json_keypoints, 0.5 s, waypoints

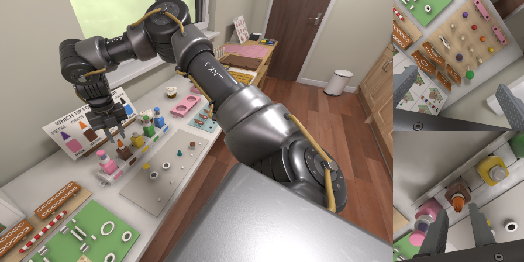R 598 -228 137, 0 0 -100, -25 -97 0, 29. L 421 321 332, 0 0 -100, -72 69 1, 110. Base. Camera 101 -66 553, 45 -59 -67, -79 -61 0
{"right": {"points": [598.4, -228.3, 257.4, 604.3, -204.5, 137.4, 592.0, -252.4, 137.5]}, "left": {"points": [421.8, 320.3, 452.2, 374.2, 365.5, 332.5, 468.3, 275.9, 331.8]}, "base": [0.0, 0.0, 0.000]}

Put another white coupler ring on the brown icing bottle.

{"right": {"points": [557.1, -232.3, 252.8, 542.0, -205.8, 132.7, 572.7, -259.1, 132.9]}, "left": {"points": [421.8, 320.4, 452.3, 374.2, 365.5, 332.6, 468.3, 275.9, 331.9]}}
